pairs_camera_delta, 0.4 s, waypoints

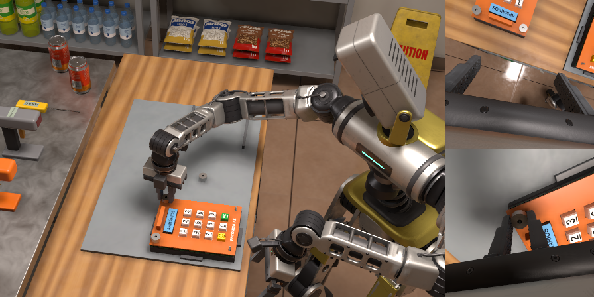R -160 135 1854, -3 71 70, 95 25 -21, 23. L 77 294 1468, -46 62 63, 3 -70 71, 110. Base. Camera 1472, 3 -71 -70

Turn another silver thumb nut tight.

R: position x=+0 y=+0 z=+0 rotation rx=+0.2 ry=-4.6 rz=-4.5 grip=+15 | L: position x=+0 y=+0 z=+0 | base forward=+0 left=+0 turn_left=+0.0
